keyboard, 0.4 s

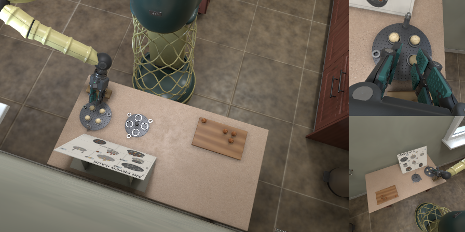R -372 1333 534, -28 78 -55, -89 1 46, 29. Camera 1442, 3 95 32, 100 -3 0

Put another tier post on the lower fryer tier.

> d22 f2 w61 i1 e2 l1
